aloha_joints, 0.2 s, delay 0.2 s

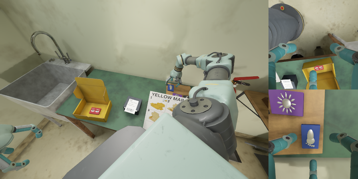R joints 49 84 -79 61 -98 74 129, 308 -715 83, 0 1 -100, 100 7 0, 77, tips 0 -47 146, 40 23 146, -40 23 147. L joints 89 46 -76 127 -127 125 93, 388 193 303, 0 0 -100, 57 82 0, 80, tips 0 48 147, 41 -24 146, -41 -24 147. Torso joints 458. Base. Head -42 49. Camera 83 -55 691, 49 -44 -75, -67 -75 0
[1.550, 0.809, -1.331, 2.221, -2.216, 2.184, 1.619, 0.56, 0.000, 0.048, 0.147, 0.041, -0.024, 0.146, -0.041, -0.024, 0.147, 0.859, 1.467, -1.375, 1.056, -1.710, 1.286, 2.243, 0.54, 0.000, -0.047, 0.146, 0.040, 0.023, 0.146, -0.040, 0.023, 0.147, 0.458, 0.000, 0.000, 0.000, -0.729, 0.848]

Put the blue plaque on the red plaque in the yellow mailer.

[1.550, 0.809, -1.331, 2.221, -2.216, 2.184, 1.619, 0.56, 0.000, 0.048, 0.147, 0.041, -0.024, 0.146, -0.041, -0.024, 0.147, 0.848, 1.453, -1.375, 1.002, -1.693, 1.278, 2.226, 0.55, 0.000, -0.047, 0.146, 0.040, 0.023, 0.146, -0.041, 0.023, 0.147, 0.458, 0.000, 0.000, 0.000, -0.728, 0.848]
